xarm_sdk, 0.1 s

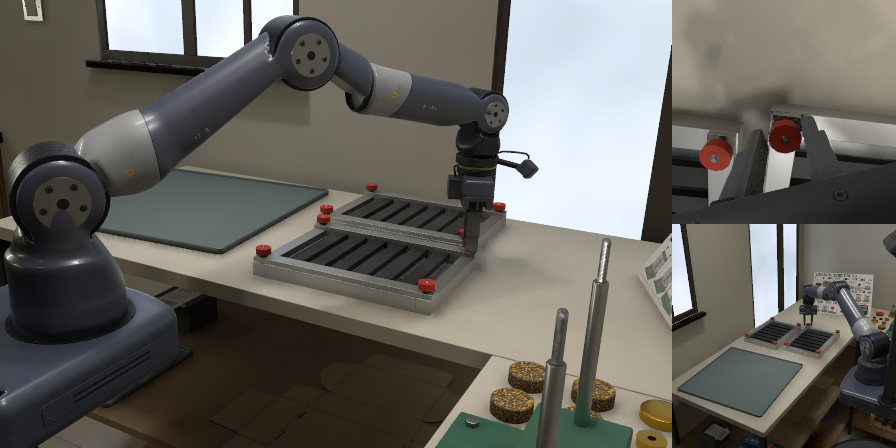R 588 -376 48, -1 0 -100, -91 -41 1, 32. Base. Camera -517 -711 445, 84 45 -31, 48 -88 1
arm.set_servo_cartesian([588.2, -375.8, 48.4, 179.5, 0.3, -65.9])
arm.set_gripper_position(246)
base.move(0.0, 0.0, 0.0)

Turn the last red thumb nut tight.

arm.set_servo_cartesian([587.9, -376.0, 48.0, 180.0, 0.2, -38.2])
base.move(0.0, 0.2, 0.0)
